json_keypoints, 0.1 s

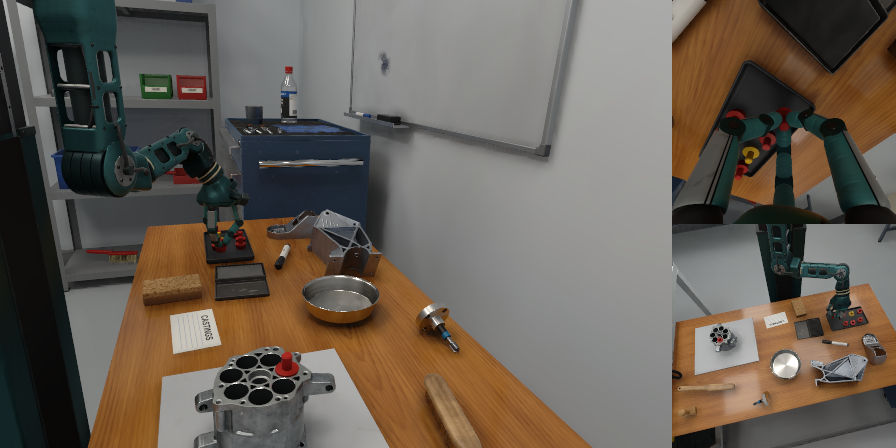R 237 256 50, 0 0 -100, -97 -23 0, 7, tips 0 -12 151, 10 6 152, -10 6 152. Base. Camera 332 -762 427, 18 93 -31, 98 -17 3
{"arm": {"points": [236.6, 256.1, 170.2, 249.9, 259.0, 50.2, 223.5, 252.8, 50.2], "thumb": [0.0, -11.8, 151.5], "index": [10.4, 6.0, 152.0], "middle": [-10.1, 5.8, 151.8]}, "base": [0.0, 0.0, 0.000]}

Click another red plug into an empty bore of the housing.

{"arm": {"points": [240.4, 248.5, 216.1, 262.0, 252.5, 96.1, 219.1, 244.1, 96.1], "thumb": [0.0, 12.2, 135.3], "index": [-21.0, -12.6, 124.6], "middle": [21.0, -12.7, 125.3]}}
